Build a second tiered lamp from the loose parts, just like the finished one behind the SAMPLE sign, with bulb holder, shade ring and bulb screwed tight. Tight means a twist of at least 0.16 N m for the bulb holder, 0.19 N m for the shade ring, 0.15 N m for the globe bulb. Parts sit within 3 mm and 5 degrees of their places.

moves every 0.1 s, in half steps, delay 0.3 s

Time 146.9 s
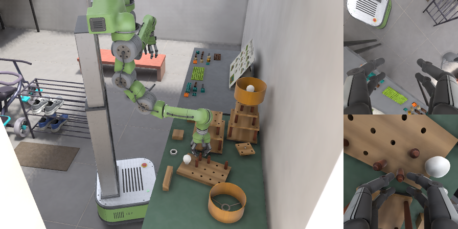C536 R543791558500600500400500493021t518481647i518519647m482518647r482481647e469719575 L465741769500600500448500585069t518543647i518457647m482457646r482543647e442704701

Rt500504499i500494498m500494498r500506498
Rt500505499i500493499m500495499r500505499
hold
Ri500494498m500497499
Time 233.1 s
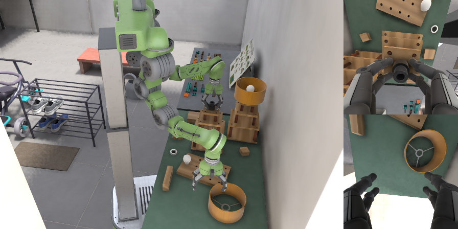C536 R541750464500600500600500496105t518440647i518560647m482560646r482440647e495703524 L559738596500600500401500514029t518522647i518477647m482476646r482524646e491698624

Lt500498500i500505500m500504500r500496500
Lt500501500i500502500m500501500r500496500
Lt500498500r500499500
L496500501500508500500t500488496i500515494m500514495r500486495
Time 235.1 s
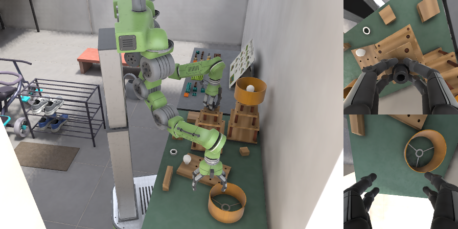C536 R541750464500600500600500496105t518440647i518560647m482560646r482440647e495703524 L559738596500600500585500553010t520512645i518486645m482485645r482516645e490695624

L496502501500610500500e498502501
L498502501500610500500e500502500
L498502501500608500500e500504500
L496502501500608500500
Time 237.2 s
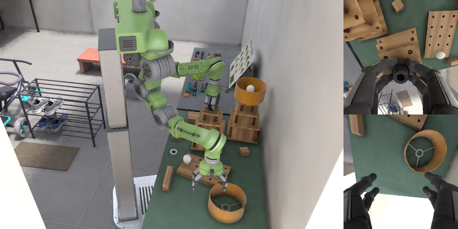C536 R541750464500600500600500496105t518440647i518560647m482560646r482440647e495703524 L559738596500600500451500413014t520514646i518484646m482482646r482518646e489691625

L496496501500458500500t499511500i500490500m500491500r500510500
L496496501500418500500t499511501i500489500m500491501r500510501
L499498502500396500500t499505501i500495500m500496501r500504501
L499498502500390500500
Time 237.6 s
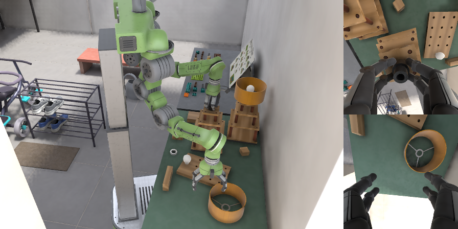C536 R541750464500600500600500496105t518440647i518560647m482560646r482440647e495703524 L559738596500600500461500408026t519521646i518479646m482478646r482523646e489692624

L498500501500392500500m500501500r500498500
L498498501499392498500
L496500501500392500500e500512500
L497498503500392500500
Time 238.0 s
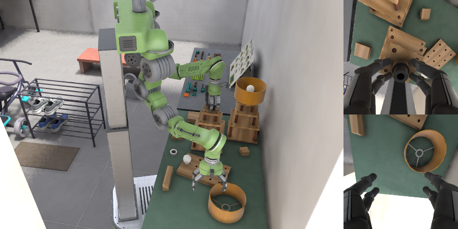C536 R541750464500600500600500496105t518440647i518560647m482560646r482440647e495703524 L559738596500600500545500410037t518526647i518473646m482474647r482527647e491696624

L496500501500392500500e502502499
L499500502500392500500e500498500
L498500501500392500500e500496500
L499500502500392500500
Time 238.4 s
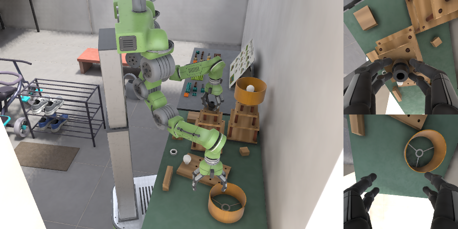C536 R541750464500600500600500496105t518440647i518560647m482560646r482440647e495703524 L559738596500600500591500458037t518526647i518474646m482474647r482526646e491698624

L496498501500392500500e500504500
L499498502499390498500e498498501
Re500500500 L496498501500392500500e496492501
L496500501500392500500e502498499
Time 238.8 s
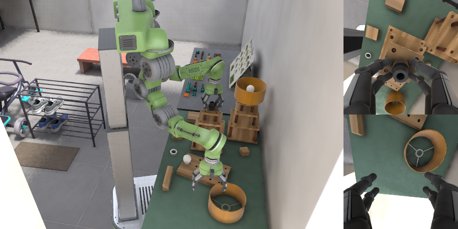C536 R541750464500600500600500496105t518440647i518560647m482560646r482440647e495702524 L559738596500600500590500543037t518526647i518474646m482474647r482526646e491698624

L498498501500392500500e502502499
L499500502500390500500e502504499
L499498502500392500500e500500500
L499498502500392500500e500498500
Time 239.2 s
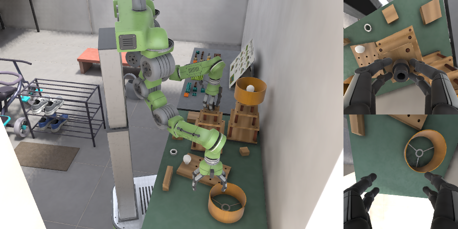C536 R541750464500600500600500496105t518440647i518560647m482560646r482440647e495702524 L559738596500600500543500590037t518526647i518474646m482474647r482526646e491698624

L498498501499392498500e500500500
L496500501499390498500e500502500
L496500501500392500500e500502500
L497498503500392500500e502496499
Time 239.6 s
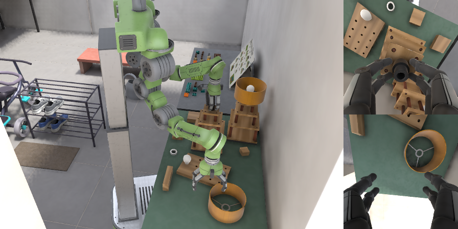C536 R541750464500600500600500496105t518440647i518560647m482560646r482440647e495702524 L559738596500600500467500594037t518526647i518474646m482474647r482526646e491698624

L499498502500392500500e500496500
L498500501499398498500e500502500
L498500501499434498500
hold
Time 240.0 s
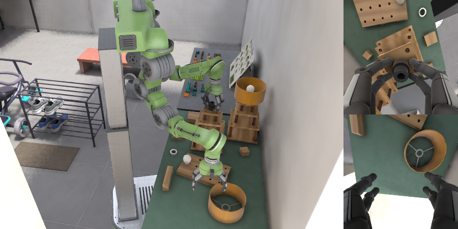C536 R541750464500600500600500496105t518440647i518560647m482560646r482440647e495702524 L559738596499600501406499535037t518526647i518474646m482474647r482526646e491698624

L497498503498496501500
hold
hold
hold
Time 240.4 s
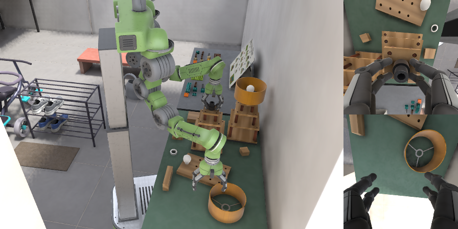C536 R541750464500600500600500496105t518440647i518560647m482560646r482440647e495703524 L559738596500600500401500516037t518526647i518474646m482474647r482526646e491698624

hold
Lt500495500i500504500m500505500r500495500
L496500501
Lt500495500i500504500m500505500r500495500
Lt500495500i500504500m500505500r500495500
L499500502t500495500i500504500m500505500r500495500
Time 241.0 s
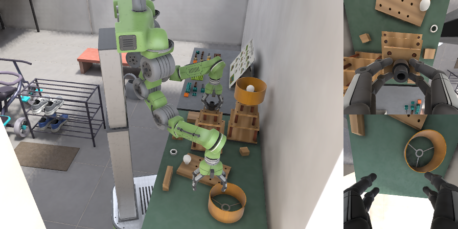C536 R541750464500600500600500496105t518440647i518560647m482560646r482440647e495703524 L559738596500600500401500516029t518522647i518477646m482478647r482522646e491698624

Lt500495500i500504500m500505500r500495500
Lt500499500i500504500m500502500r500495500
Li500504500m500500499r500501500
Lt500498499i500501500m500502499r500498499
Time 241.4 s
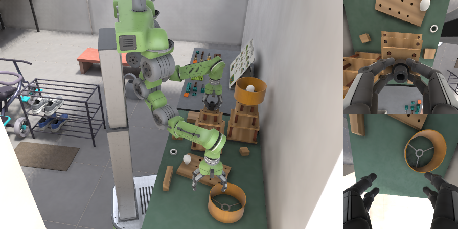C536 R541750464500600500600500496105t518440647i518560647m482560646r482440647e495703524 L559738596500600500401500516020t518517647i518481646m482481647r482518647e491699624

L498500501500506500500t500488496i500513495m500516494r500484494
L498502501500542500500t500479491i500525488m500528487r500472486
L498504501499582498500r500474488
L497504503499602498500t500483492i500524489m500526488
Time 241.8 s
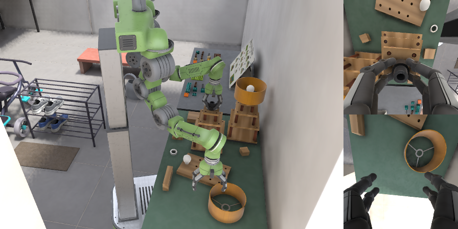C536 R541750464500600500600500496105t518440647i518560647m482560646r482440647e495703524 L559738596499600500402500518017t518516646i518483646m482482646r482516646e491699624

L497504503500606500500t499482491i500527487m500529486r500473487
L496502501500606500500t499479489i500530484m500532483r500470484e498492501
L498502501500606500500t499477488i500533482m500534481r500467481
L496502501500606500500e498498501
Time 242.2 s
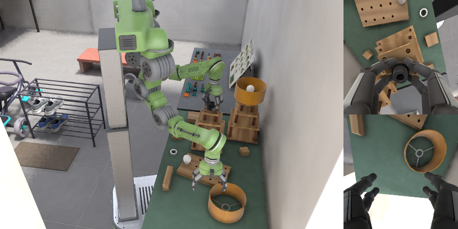C536 R541750464500600500600500496105t518440647i518560647m482560646r482440647e495703524 L559738596500600500432500574013t520513646i518484645m482485646r482514645e490696624

L496502501502608499500i500532482e500502500
L496502501500608500500e500504500
L496502501500606500500e500500500
L497502503500606500500e500500500
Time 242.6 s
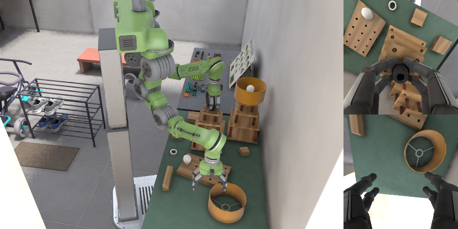C536 R541750464500600500600500496105t518440647i518560647m482560646r482440647e495703524 L559738596500600500511500599012t520513645i518485645m482486645r482514645e490695624

L497502503500606500500e500500500
L498504501500606500500e500502500
L498506501500606500500e500504500
L496508501500606500500
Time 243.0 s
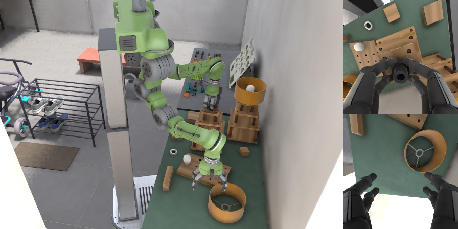C536 R541750464500600500600500496105t518440647i518560647m482560646r482440647e495703524 L559738596500600500577500564011t520512645i518485645m482486645r482514645e490695624

Re500498500 L497508503500606500500e498506501
L497510503500606500500e498508501
L497512503500606500500e498506501
L496514501500606500500e498504501
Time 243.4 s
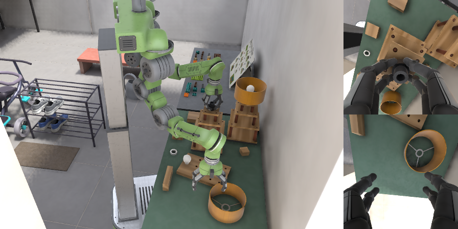C536 R541750464500600500600500496105t518440647i518560647m482560646r482440647e495703524 L559739596500600500600500493011t520512645i518485645m482486645r482514645e490695624

L496514501501606502500e498504501
L497514503501608502500e500506500
L497514503500604500500e498510501
L497514503500588500500e498508501
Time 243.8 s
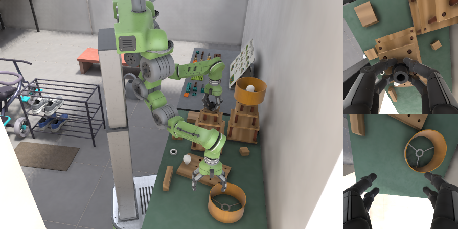C536 R541750464500600500600500496105t518440647i518560647m482560646r482440647e495702524 L559739596500600500574500433011t520512645i518485645m482486645r482514645e490695624

L497512503501570502500e498502501
L497512503501560502500e500504500
L499512502500554500500e498506501
L498512501500536500500e498506501
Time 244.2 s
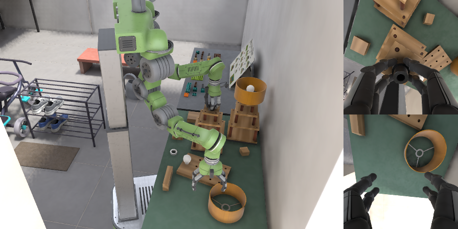C536 R541750464500600500600500496105t518440647i518560647m482560646r482440647e495702524 L559739596500600500515500401010t522511645i518485645m482488645r482514645e490695624

Le498504501
L497514503
hold
L497514503501502502500
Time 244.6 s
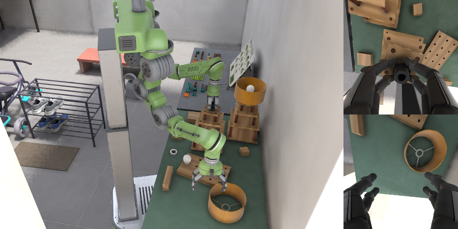C536 R541750464500600500600500496105t518440647i518560647m482560646r482440647e495702524 L559739596501600500495500400010t522511645i518485645m482489644r482514645e490695624

L497516503501508502500
L497518503501516502500
L497518503501522502500
L497518503501524502500e498510501
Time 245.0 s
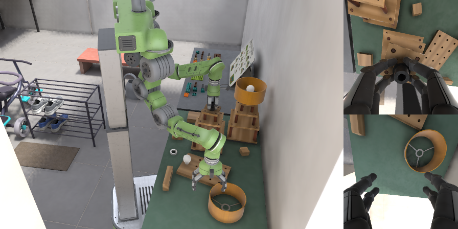C536 R541750464500600500600500496105t518440647i518560647m482560646r482440647e495702524 L559739596501600500493500400010t522511645i518485645m482489644r482514645e490695624

Re500500500 L497518503499516502500e500514500
hold
hold
hold
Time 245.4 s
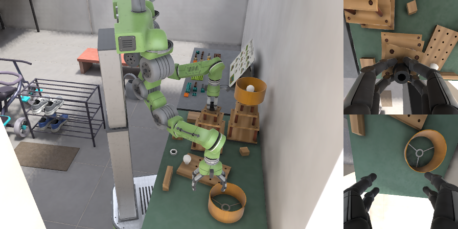C536 R541750464500600500600500496105t518440647i518560647m482560646r482440647e495703524 L559739596501600500479500402010t523511645i518485644m482489644r482514645e490695624

L495514504501472504500t497482490i500528486m500525486r500471484
L495508504501448504500t497494496i500512495m500509495r500487494
L497504503501458502500t496511501i500493501m500490501r500507500
L499502502t496517502i500486502m500483502r500515501
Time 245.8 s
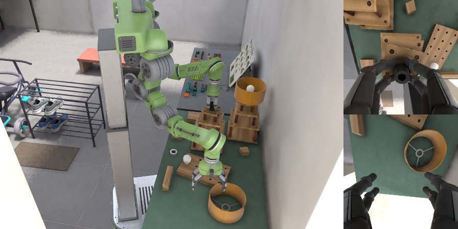C536 R541750464500600500600500496105t518440647i518560647m482560646r482440647e495702524 L559739596501600500486500401010t523511644i518485645m482489644r482514645e490695624

L498500501t496518502i500484502m500481502r500516501
Lm500486502r500513502
Lt500503501i500496501m500495501r500504501
Lt500499500i500501500m500501500
